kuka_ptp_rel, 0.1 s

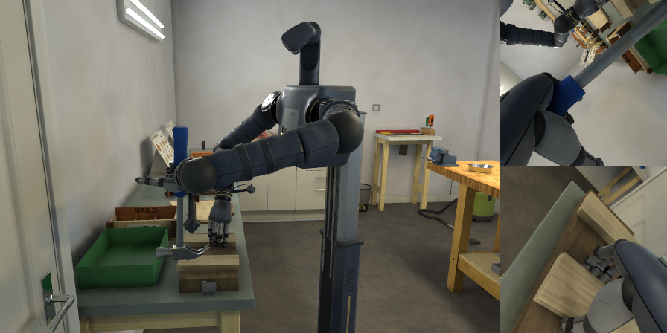R joints 41 39 -85 116 33 -47 9, 360 -20 15, 10 -2 -99, 30 95 1, 62, tips 16 6 125, 21 83 125, 4 83 125, -13 83 122, -27 78 109. L joints 92 63 -108 72 -3 73 -20, 599 279 328, 68 -73 -9, 72 65 25, 67, tips 15 12 123, 16 -97 126, 6 -44 75, -10 -38 69, -21 -35 65. Torso joints 905. Base. Camera 680 1194 568, -32 -92 -22, -94 33 0

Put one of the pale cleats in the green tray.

R: PTP_REL {A1 1.20, A2 0.30, A3 -0.22, A4 1.39, A5 0.53, A6 -1.01, A7 0.82}
R: GRIP(47.1)
L: PTP_REL {A1 0.32, A2 0.11, A3 0.02, A4 0.15, A5 -0.09, A6 0.02, A7 0.33}
L: GRIP(68.0)
SET_torso({t1 -2.6})
